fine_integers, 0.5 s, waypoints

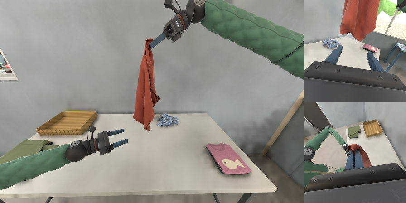R 649 2 1490, -1 82 -58, 100 1 0, 3. L 571 159 1051, 48 -88 -3, -88 -48 -1, 76. Base. Head 0 25. Camera 152 3 1458, 90 0 -43, 0 -100 0
64930,201,148985,-16413,-16487,-8465,337,57107,15943,105137,15927,-9518,15527,7570,0,0,0,13,4377

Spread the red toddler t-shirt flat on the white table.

64951,178,148923,-16403,-16486,-8474,147,57919,7144,105537,15543,-7125,18215,7170,-19,58,3,12,4379
